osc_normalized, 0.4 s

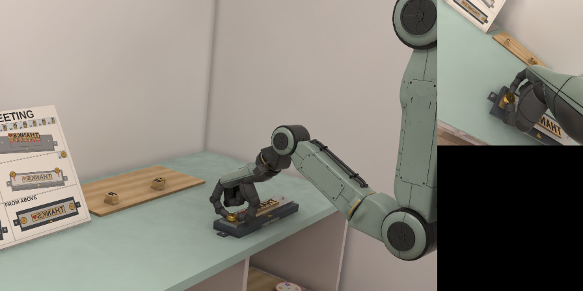R 494 -11 30, 0 0 -100, 100 1 0, 10, tips 19 36 129, 27 76 131, 8 54 76, -14 51 67. Base. Camera -331 1103 585, 60 -75 -26, -76 -64 8

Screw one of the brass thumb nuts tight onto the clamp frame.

[0.006, 0.002, 0.003, -0.005, 0.011, 0.305, 0.76, 0.003, -0.027, 0.009, -0.001, 0.021, -0.001, 0.000, 0.000, 0.000, 0.000, 0.000, 0.000, 0.000, 0.000, 0.000]
